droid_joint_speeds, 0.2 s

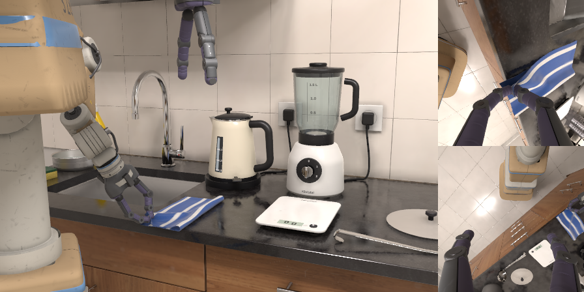R joints 124 5 -99 115 -69 28 112, 283 -70 1247, 0 0 -100, 0 100 0, 126, tips 0 -74 146, 0 74 147. L joints 42 50 -125 109 29 -61 -64, 267 319 882, 49 8 -87, 74 47 47, 0, tips 0 9 148, 0 -4 147. Torso joints 719. Camera 69 -765 1280, 33 92 -20, 94 -34 -2

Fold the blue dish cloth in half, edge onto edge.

[0.00, 0.00, 0.00, 0.00, 0.00, 0.00, 0.00, 0.00, 0.000, 0.000, 0.000, 0.000, 0.000, 0.000, 0.00, 0.00, 0.00, 0.00, 0.00, 0.00, 0.00, 0.89, 0.000, 0.205, 0.060, 0.000, -0.250, 0.095, 0.000]
